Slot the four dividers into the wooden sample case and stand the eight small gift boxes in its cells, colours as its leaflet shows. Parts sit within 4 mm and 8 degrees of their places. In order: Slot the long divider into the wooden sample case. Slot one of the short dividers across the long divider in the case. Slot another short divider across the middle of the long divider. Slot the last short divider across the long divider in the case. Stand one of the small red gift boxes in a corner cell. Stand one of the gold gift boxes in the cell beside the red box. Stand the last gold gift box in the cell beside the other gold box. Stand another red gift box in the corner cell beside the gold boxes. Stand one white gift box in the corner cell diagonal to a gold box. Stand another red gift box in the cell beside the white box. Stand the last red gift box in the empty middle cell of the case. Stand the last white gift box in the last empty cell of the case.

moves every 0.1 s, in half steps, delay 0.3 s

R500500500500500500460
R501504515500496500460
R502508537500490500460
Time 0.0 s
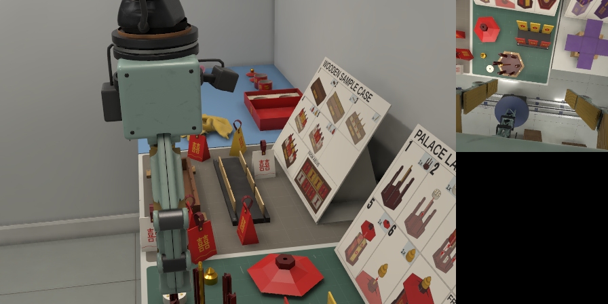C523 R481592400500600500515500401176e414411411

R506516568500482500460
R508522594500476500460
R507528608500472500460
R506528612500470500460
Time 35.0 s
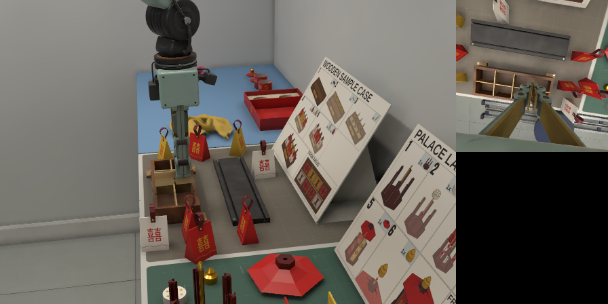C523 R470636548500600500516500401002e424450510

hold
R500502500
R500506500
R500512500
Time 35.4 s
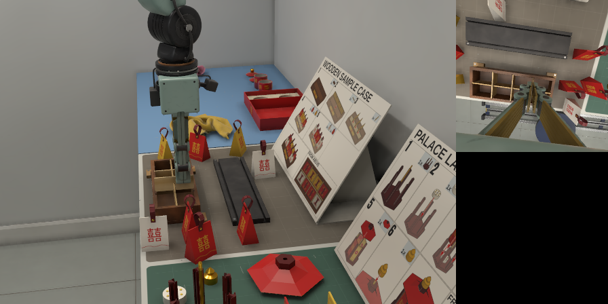C523 R470638548500600500516500401002e424451511

R500520500
R500526500
R500532500
R500532500
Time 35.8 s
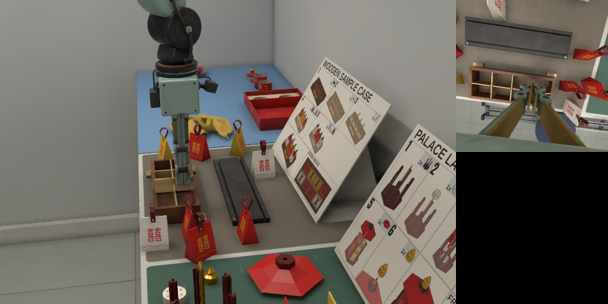C523 R470640548500600500516500401002e425453512

R500526500
R500520500
R500514500
R500508500
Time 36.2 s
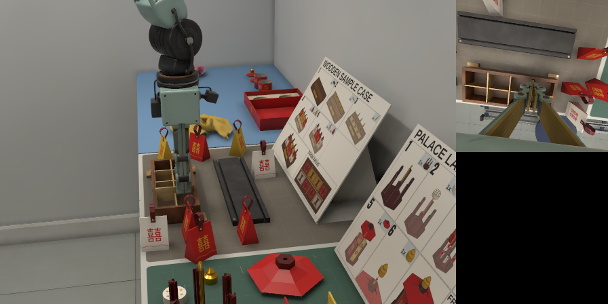C523 R470646548499600500516500401002e428458513

hold
hold
R500502500500502500510
hold
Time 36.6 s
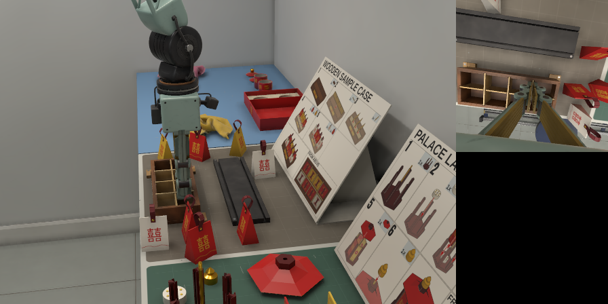C523 R470648548500600500516500401002e428459514

R500502500500500500500
hold
hold
hold
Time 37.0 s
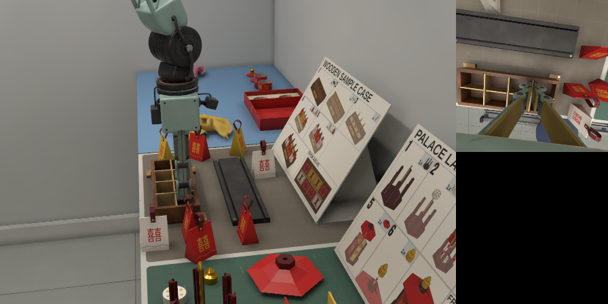C523 R470649548500600500515500401016e428459514

hold
hold
R500478500500500500508
R504454495
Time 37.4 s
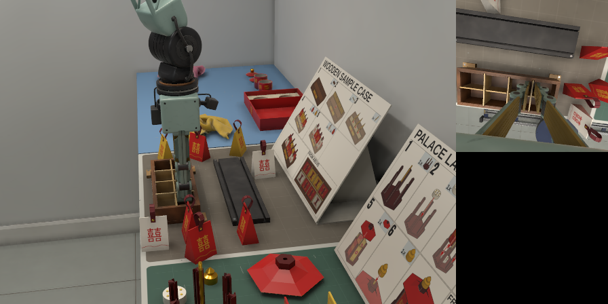C523 R470649548500600500515500401016e428459514

R522436478500498500500
R546436457
R566444438499498502500
R574450430500498500500
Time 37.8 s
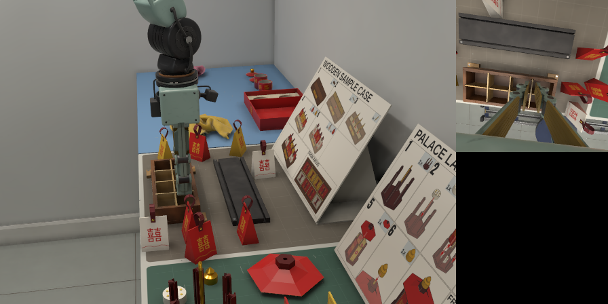C523 R472640546501600500516500401024e426453510

R578458425500496500500
R580458426
R580458426498496499500
R578462427
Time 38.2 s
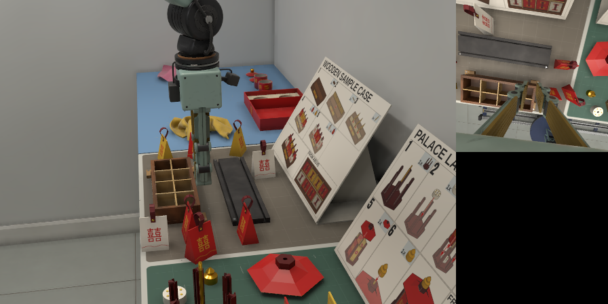C523 R487630532500600501518501402024e431447496

R566476436498498499500
R553492450
R529516472
R510530489
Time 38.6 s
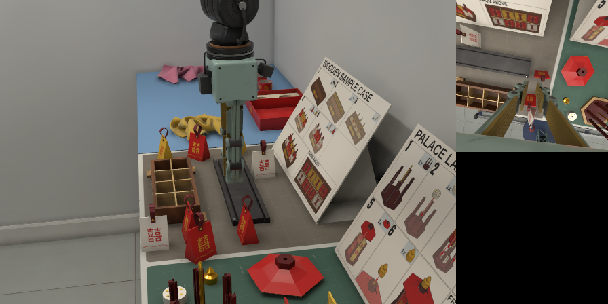C523 R502622517499600501520501402024e437445484

R500524500
R499510502
hold
hold
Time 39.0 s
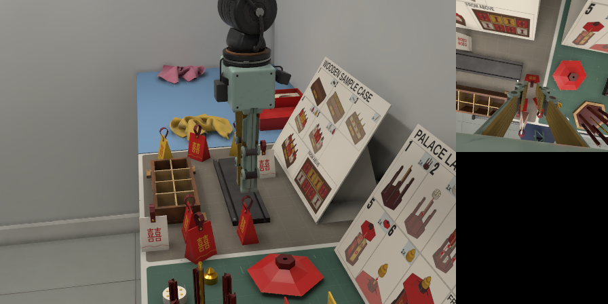C523 R506626514499600501520501402024e440449482

R499514502
R499526502
R500536500
R500536500
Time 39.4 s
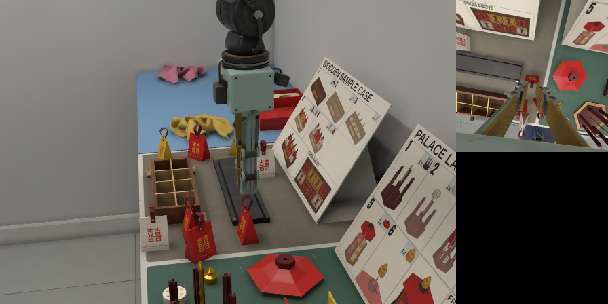C523 R506627514500600500520500402024e440449483

R500530500
R500524500
R498512499
hold
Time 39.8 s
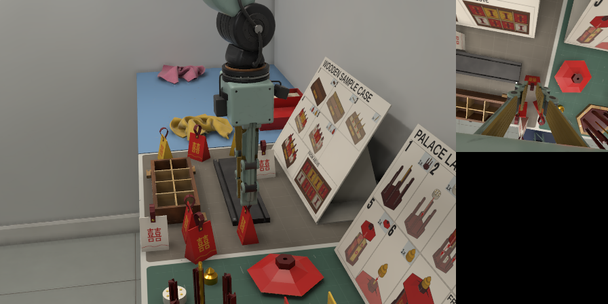C523 R506634514500600500520500402024e443454484

R500500500
R500500500500500500485
hold
hold
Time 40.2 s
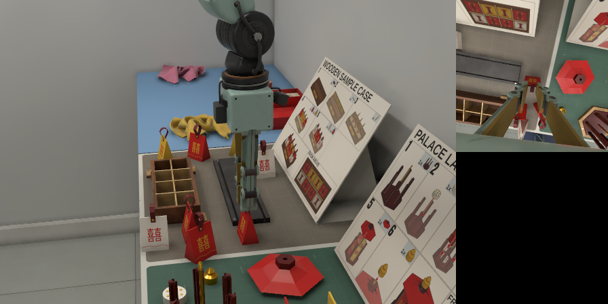C523 R506636514500600500520500402024e444455484

hold
hold
hold
R499478502
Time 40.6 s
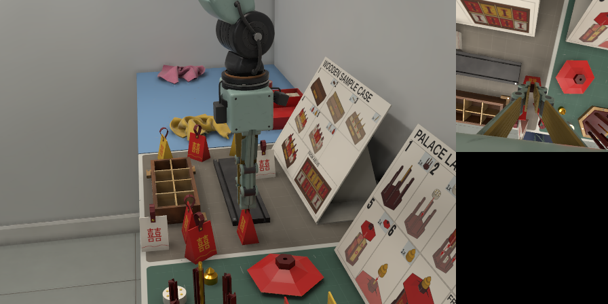C523 R506636514500600500520500402010e444455484

R495456509
R483436530
R471436554500502500500
R458446574
R449462586
